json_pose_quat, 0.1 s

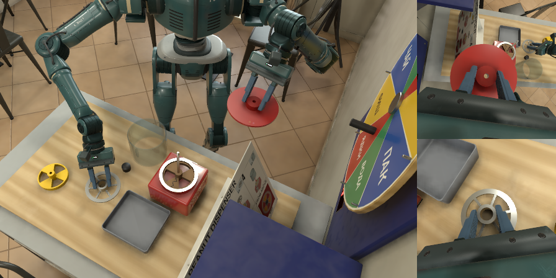R 571 -324 31, 62 10 -78, 17 -98 1, 37. L 522 146 402, 45 -34 -83, -60 -80 0, 39. Base. Camera 1078 -46 1037, -56 8 -82, 5 100 6
{"right": {"position": [0.571, -0.324, 0.031], "rotation": [0.026, -0.939, -0.083, -0.333], "gripper": 0.037}, "left": {"position": [0.522, 0.146, 0.402], "rotation": [0.094, 0.907, -0.302, 0.279], "gripper": 0.039}, "base": [0.000, 0.000, 0.000]}

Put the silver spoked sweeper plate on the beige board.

{"right": {"rotation": [0.026, -0.940, -0.083, -0.330], "gripper": 0.051}, "left": {"position": [0.522, 0.146, 0.403], "gripper": 0.030}}
